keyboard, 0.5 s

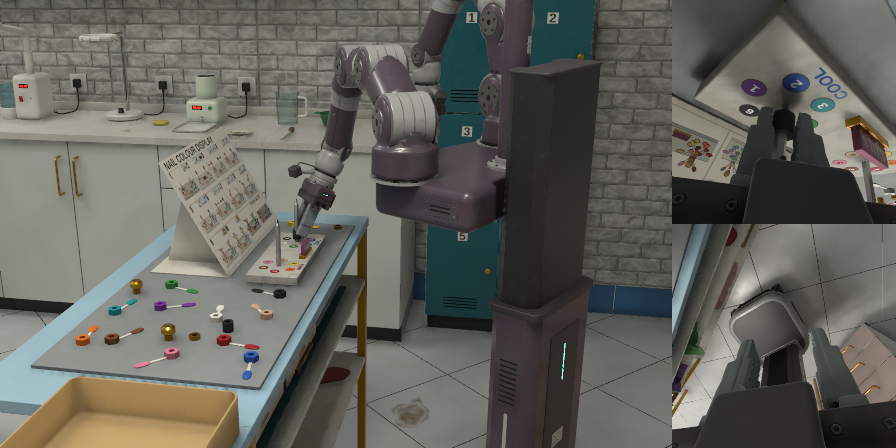R 224 453 2069, 0 100 1, 87 0 49, 48. L -93 638 1922, -41 89 -18, 41 1 -91, 21. Base. Camera 698, 0 31 95, 100 1 0

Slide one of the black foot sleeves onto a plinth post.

L> f6 w1 x5
